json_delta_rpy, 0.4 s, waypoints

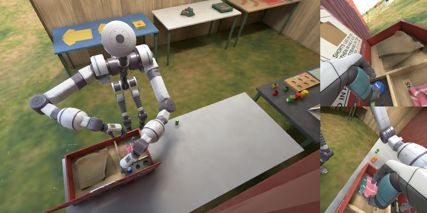R 542 -229 182, 11 -3 -99, 3 100 -2, 39, tips 21 29 153, 30 88 155, 6 88 154. L 784 -226 118, 0 0 -100, -24 97 0, 37, tips 21 -29 153, 29 -87 155, 6 -86 154. Base. Camera 1261 -182 1369, -57 25 -78, 40 92 0

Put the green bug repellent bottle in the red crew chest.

{"right": {"position": {"x": 0.0, "y": 0.1, "z": 0.0}, "thumb": {"thumb_x": 0.2, "thumb_y": -0.3, "thumb_z": 0.0}, "index": {"index_x": -0.1, "index_y": -0.6, "index_z": 0.0}, "middle": {"middle_x": 0.0, "middle_y": 0.1, "middle_z": 0.0}}, "left": {"position": {"x": -30.1, "y": 55.4, "z": 61.6}, "rotation": {"roll": 0.1, "pitch": 0.0, "yaw": 0.1}, "thumb": {"thumb_x": 0.1, "thumb_y": 0.4, "thumb_z": 0.0}, "index": {"index_x": 1.0, "index_y": -1.0, "index_z": 0.0}, "middle": {"middle_x": 0.0, "middle_y": -0.3, "middle_z": 0.0}}, "base": {"forward": 0.1, "left": -0.1, "turn_left": 0.0}}
